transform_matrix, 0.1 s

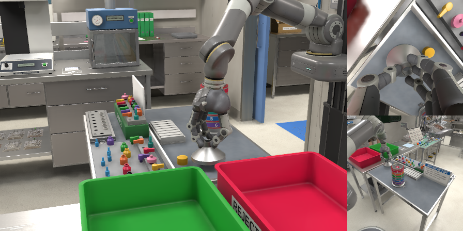R 652 384 93, 6 -5 -100, 70 -71 8, 22, tips 0 -19 175, 30 12 175, 0 25 179, -30 11 176. Base. Camera 962 1497 539, -17 -94 -30, -98 18 -1
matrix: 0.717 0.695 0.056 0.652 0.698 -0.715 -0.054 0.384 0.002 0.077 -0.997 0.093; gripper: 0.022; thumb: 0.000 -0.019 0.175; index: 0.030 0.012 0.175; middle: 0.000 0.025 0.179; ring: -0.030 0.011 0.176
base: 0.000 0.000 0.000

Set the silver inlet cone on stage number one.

matrix: 0.729 0.682 0.054 0.646 0.685 -0.727 -0.055 0.369 0.002 0.077 -0.997 0.138; gripper: 0.007; thumb: 0.000 -0.015 0.173; index: 0.030 0.014 0.176; middle: 0.000 0.013 0.175; ring: -0.030 0.014 0.176
